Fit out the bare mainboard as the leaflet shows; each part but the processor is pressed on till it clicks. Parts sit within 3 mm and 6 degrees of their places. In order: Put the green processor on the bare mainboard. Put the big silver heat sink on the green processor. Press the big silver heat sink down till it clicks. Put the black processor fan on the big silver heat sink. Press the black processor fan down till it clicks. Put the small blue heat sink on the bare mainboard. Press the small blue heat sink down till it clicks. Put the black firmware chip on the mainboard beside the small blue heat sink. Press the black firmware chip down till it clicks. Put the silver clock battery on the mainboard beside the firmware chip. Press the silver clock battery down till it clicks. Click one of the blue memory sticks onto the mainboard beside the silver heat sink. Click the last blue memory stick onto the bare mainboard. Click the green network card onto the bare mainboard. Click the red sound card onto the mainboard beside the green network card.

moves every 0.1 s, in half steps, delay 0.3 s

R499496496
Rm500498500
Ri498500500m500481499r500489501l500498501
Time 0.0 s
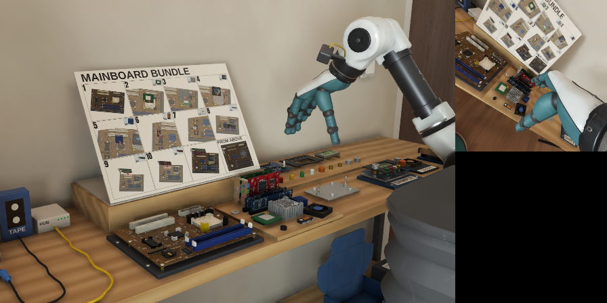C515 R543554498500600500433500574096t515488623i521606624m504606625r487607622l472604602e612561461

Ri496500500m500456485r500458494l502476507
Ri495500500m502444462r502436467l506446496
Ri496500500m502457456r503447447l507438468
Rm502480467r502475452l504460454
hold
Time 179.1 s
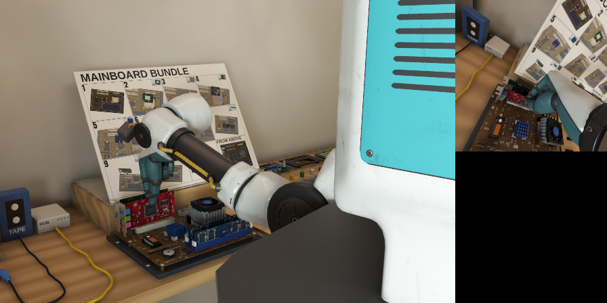C515 R461585484492600505449492586000t515540624i517552626m507545563r490542556l478542551e528560402

hold
hold
R501498496
R501500497
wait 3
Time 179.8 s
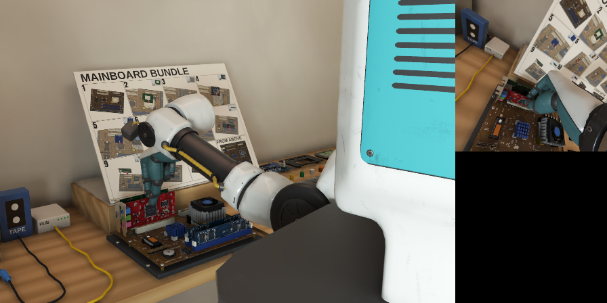C515 R461585484490599504450491586000t515541624i517552626m507545563r490542556l478542551e529560403

R501500496t503518493i503480492m500500501r500501501l501499501
R501502496497500499500t505530485i506469483
R501504496t506536479i508462476
R501506496r500500499
R500510494t507536479i508462476m500500499l500500499
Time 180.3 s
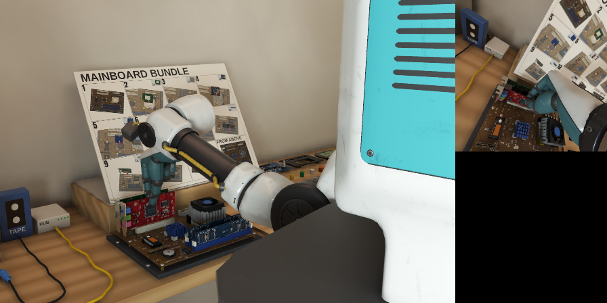C515 R461585484490599504450491586000t515541624i517552626m507545563r490542557l478542551e529560403

R502516493
R502526493l500501499
R502536493
R504544492t505535480r499501500
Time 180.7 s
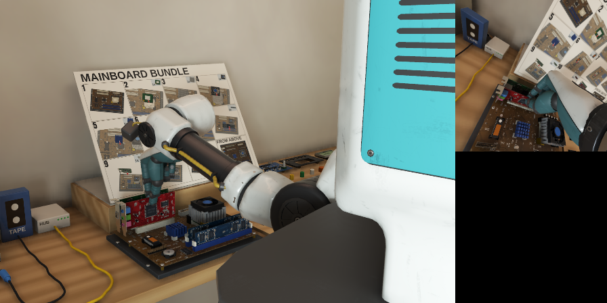C515 R461586484490599504450492586000t515542624i517551626m507545564r490542556l478541551e529560403

R504550492
R504552492
hold
hold
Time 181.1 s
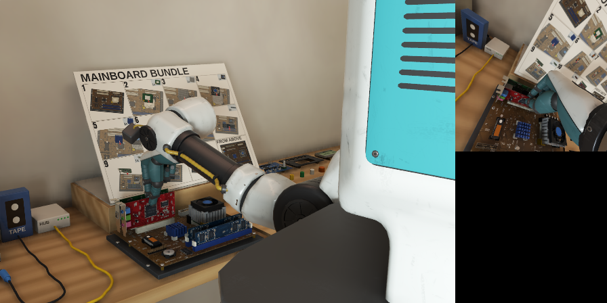C515 R461586484488599505450489586000t515543623i517552626m507545563r490543556l478542551e529561403

R501526496497500497500t504526487i506469484
R501506496499500498500t501509497i502489496
R499502496t500499500i500501500
R499498496t500497500i499503500
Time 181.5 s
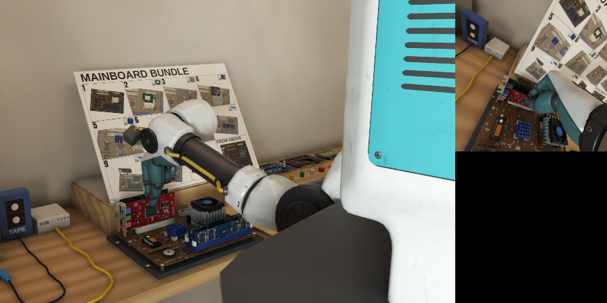C515 R461587484488599506450489586000t514544623i517553626m507545563r490543556l478542551e529561403

R501480496500498500500t500495500i499505500
R501456496t501482500i499517498m500499505r500498503l500498504
R501428496t501481500i499517498m500499504r500499503l500499503
R499416496t501488500i499512499m500499508r500498507l501498506
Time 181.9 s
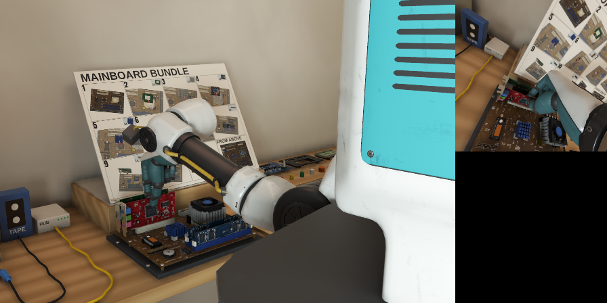C515 R461586484488599505450490586000t514541624i516555626m507545563r490543556l478542551e529561402

R499418498t500496501i499503501r500500504l500500503
R499438498m500500506r500499503l500500503
R501464497m500500502r500500502l500500502
R501486496m500500502
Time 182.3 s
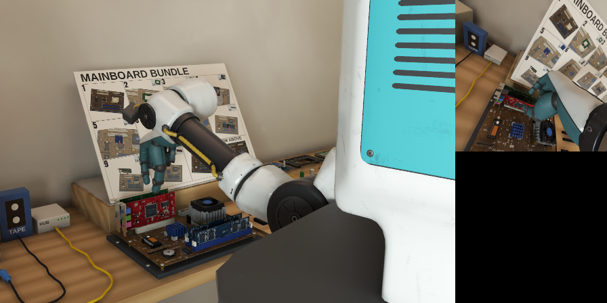C515 R461573484488599506450489586019t515524624i515571625m507543569r490541561l478540555e526558404

Rr500500502
Rr500500502l501500501
R499496498
Rr500499501
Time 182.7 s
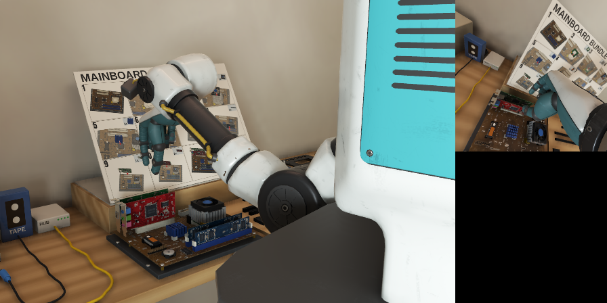C515 R461567484488599505449489586018t514524625i515570626m507543573r490541564l478540558e525557405

Rr500499501l500499501
Rm499500501
hold
hold
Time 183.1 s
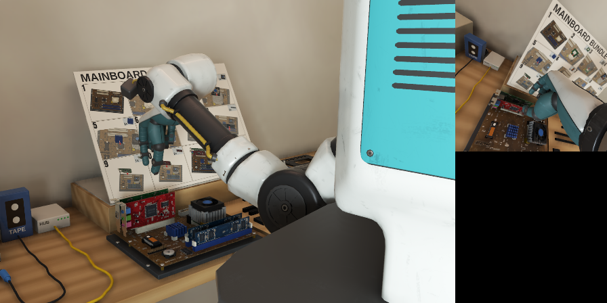C515 R461567484488599505449489586018t514524625i515570626m507543573r490540566l479540559e524556405

hold
hold
hold
hold
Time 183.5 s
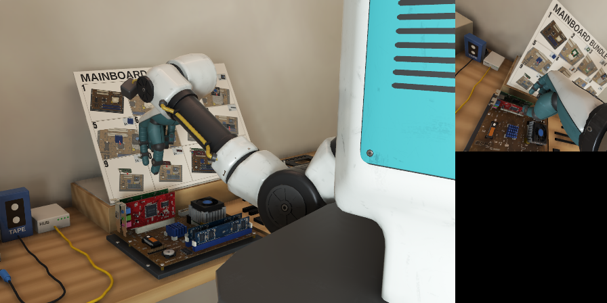C515 R461567484488599505449489586018t514524625i515570626m506543574r490540566l478539559e524556405

done
